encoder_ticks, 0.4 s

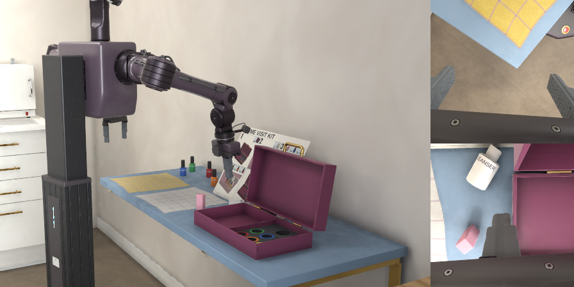R joints 89 123 -108 125 -66 -11 100, 240 -483 151, 14 -3 -99, -19 -98 0, 0. L joints 114 75 -129 139 -75 -8 76, 297 269 181, 0 0 -100, -96 -27 0, 110. Torso joints 814. Base. Camera -1158 -1817 607, 70 70 -18, 71 -71 0
3059,3442,824,3468,1296,1918,3187,0,3343,2904,582,3629,1197,1959,2912,110,814,0,0,2048

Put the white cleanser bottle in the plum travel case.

3063,3393,788,3453,1320,1887,3305,40,3343,2904,582,3628,1197,1959,2912,110,814,0,0,2048
